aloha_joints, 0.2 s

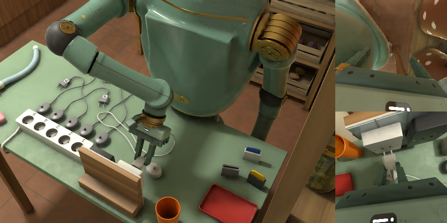R joints 104 3 -118 114 -148 89 -84, 414 12 917, 47 -1 -88, -3 -100 -1, 26. L joints -17 5 -12 34 0 -12 0, -14 253 419, 0 0 -100, 32 95 0, 110. Torso joints 333. Camera 909 382 1802, -58 -33 -74, -49 87 0
[-0.291, 0.079, -0.203, 0.602, -0.001, -0.209, -0.002, 1.00, 1.819, 0.060, -2.056, 1.991, -2.584, 1.556, -1.466, 0.24, 0.333]

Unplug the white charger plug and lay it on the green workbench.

[-0.291, 0.079, -0.201, 0.602, -0.003, -0.211, -0.002, 1.00, 1.821, 0.049, -2.057, 2.014, -2.590, 1.572, -1.444, 0.00, 0.333]
